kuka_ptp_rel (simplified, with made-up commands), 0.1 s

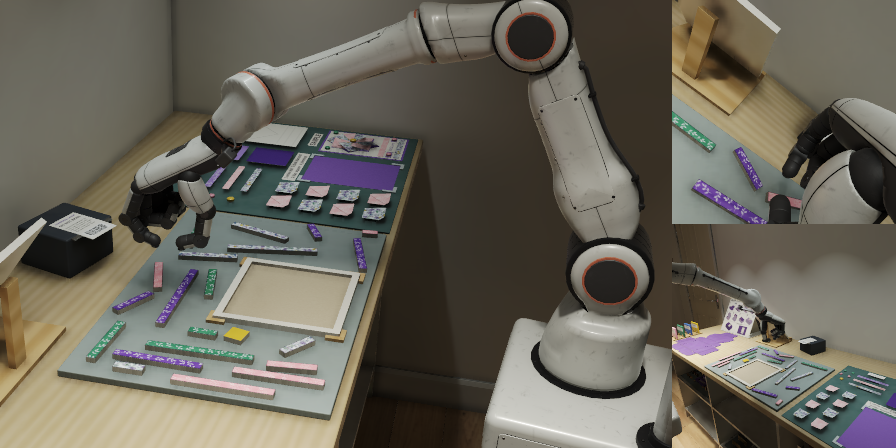R joints -4 20 97 0 32 -20, 727 77 108, -1 -1 -100, 99 17 -1, 11, tips 25 44 154, 25 90 156, 8 62 105, -14 57 94, -31 55 85. Torso joints 408. Base. Camera 101 1226 782, 26 -86 -43, -95 -32 6

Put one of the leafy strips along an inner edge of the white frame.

GRIP(10.4)
SET_torso({t1 -9.6})
